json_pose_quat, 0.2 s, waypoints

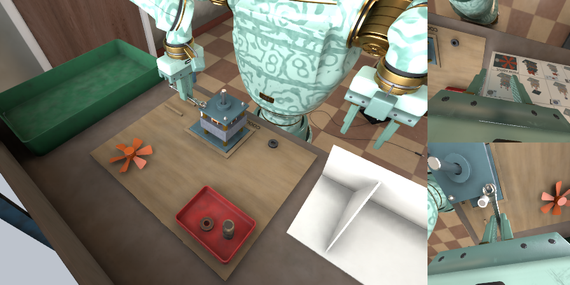R 432 -99 951, 0 0 -100, 100 -5 0, 9. L 351 316 1010, 0 0 -100, -1 100 0, 52. Base. Camera 777 320 1375, -47 -44 -76, -66 75 -3
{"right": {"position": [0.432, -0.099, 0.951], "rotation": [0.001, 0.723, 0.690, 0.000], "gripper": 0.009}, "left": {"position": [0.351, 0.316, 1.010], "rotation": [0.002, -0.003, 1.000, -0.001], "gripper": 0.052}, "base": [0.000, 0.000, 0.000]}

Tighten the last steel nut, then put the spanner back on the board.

{"right": {"position": [0.425, -0.105, 0.961], "rotation": [0.000, 0.705, 0.709, 0.000], "gripper": 0.000}, "left": {"position": [0.351, 0.315, 1.010], "rotation": [0.003, -0.003, 1.000, 0.002]}, "base": [0.000, -0.001, -0.001]}
